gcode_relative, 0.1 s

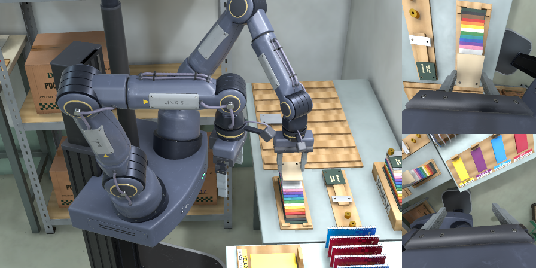R 358 -226 313, 0 0 -100, 0 -100 0, 110. L 440 113 79, 0 0 -100, -94 -34 0, 57. Base. Camera 651 -1148 1170, -29 74 -61, 94 34 -4

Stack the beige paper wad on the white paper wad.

T2 G91 G1 X-0.3 Y0.1 Z-2.9 A0.0 B0.0 C0.0 S46.7
